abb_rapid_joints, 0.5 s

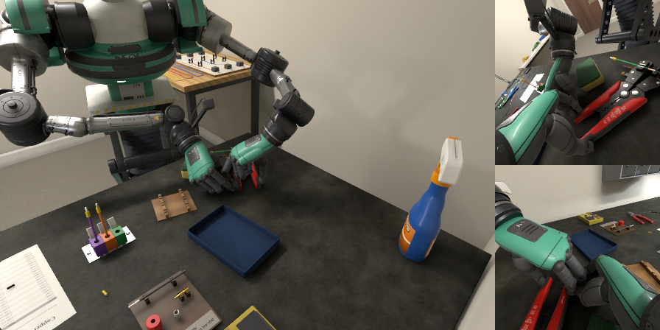R joints 68 13 -91 96 7 -68 135, 507 153 13, 26 62 -74, 92 -39 -1, 0, tips 12 49 120, 16 55 126, 7 44 71, -10 40 63, -21 40 57. L joints 63 41 -55 73 102 -88 -88, 516 187 23, 2 -5 -100, 36 93 -4, 55, tips 17 -4 125, 23 -76 127, 4 -72 124, -10 -43 56, -22 -42 51. Torso joints 223. Base. Camera 1059 -67 457, -76 36 -54, 43 90 0
T_ROB_R: MoveAbsJ [67.5,13.0,-91.1,96.1,6.9,-68.3,135.4], vmax, fine, tool0;
T_ROB_R: g_MoveTo 0.0;
T_ROB_R: Set_thumb [12.0,49.4,120.0];
T_ROB_R: Set_index [16.1,54.8,125.7];
T_ROB_R: Set_middle [6.6,43.7,71.3];
T_ROB_R: Set_ring [-9.6,40.5,63.2];
T_ROB_R: Set_little [-21.0,39.8,57.1];
T_ROB_L: MoveAbsJ [63.5,41.4,-55.0,73.3,101.9,-88.3,-88.4], vmax, fine, tool0;
T_ROB_L: g_MoveTo 55.0;
T_ROB_L: Set_thumb [17.4,-3.7,125.0];
T_ROB_L: Set_index [23.0,-75.6,127.4];
T_ROB_L: Set_middle [4.4,-71.7,123.9];
T_ROB_L: Set_ring [-10.4,-43.0,56.2];
T_ROB_L: Set_little [-22.0,-41.6,51.0];
Set_torso [222.8];
Set_base [0.0,0.0,0.0];

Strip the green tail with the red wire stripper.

T_ROB_R: MoveAbsJ [67.9,9.5,-91.0,92.6,7.6,-66.9,134.1], vmax, fine, tool0;
T_ROB_R: g_MoveTo 0.1;
T_ROB_R: Set_thumb [20.0,79.0,101.9];
T_ROB_R: Set_index [25.9,13.9,98.6];
T_ROB_R: Set_middle [6.6,43.8,65.8];
T_ROB_R: Set_ring [-9.5,40.9,57.7];
T_ROB_R: Set_little [-21.1,40.6,53.2];
T_ROB_L: MoveAbsJ [63.3,39.5,-56.6,73.2,100.5,-87.6,-87.7], vmax, fine, tool0;
T_ROB_L: g_MoveTo 40.0;
T_ROB_L: Set_thumb [17.9,-47.4,117.2];
T_ROB_L: Set_index [22.9,-74.0,127.1];
T_ROB_L: Set_middle [5.5,-77.6,124.5];
T_ROB_L: Set_ring [-10.2,-42.8,55.6];
T_ROB_L: Set_little [-21.2,-40.7,51.8];
Set_base [0.1,-0.1,0.0];
